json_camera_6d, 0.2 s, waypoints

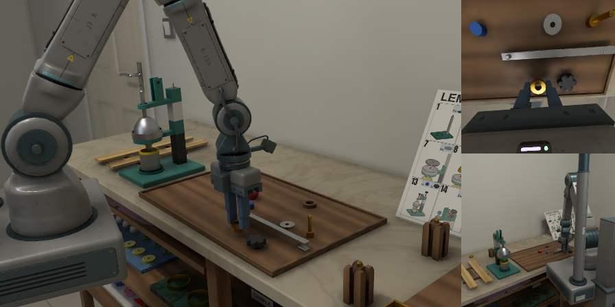R 16 139 1030, 6 95 30, 61 20 -76, 28. Camera 486, -6 -95 -30
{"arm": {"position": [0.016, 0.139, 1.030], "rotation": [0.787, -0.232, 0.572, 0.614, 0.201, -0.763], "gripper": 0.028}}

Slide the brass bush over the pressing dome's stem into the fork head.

{"arm": {"position": [-0.003, 0.103, 1.048], "rotation": [0.787, -0.232, 0.572, 0.614, 0.201, -0.763], "gripper": 0.020}}
